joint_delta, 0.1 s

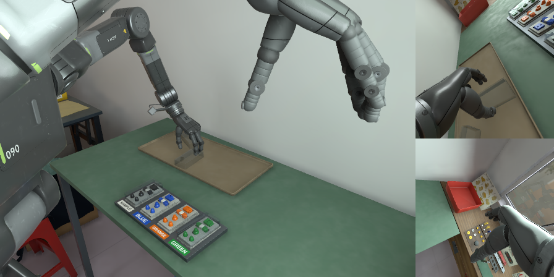R joints 115 30 -77 71 -103 92 -141, 581 -179 535, -1 -1 -100, 100 0 -1, 96, tips 15 -12 123, 21 106 124, 4 106 125, -13 107 122, -28 104 102. L joints -45 115 -35 87 56 41 33, 276 570 60, 1 -1 -100, -88 47 -2, 68, tips 15 -5 124, 24 -88 126, 7 -88 125, -10 -40 66, -21 -39 60. Torso joints 315. Base. Camera 529 -522 661, -14 88 -45, 99 14 -3

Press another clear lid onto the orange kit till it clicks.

L491492513494496494499499t500500500i500500500m500499500r500500500l500501499 B500500500
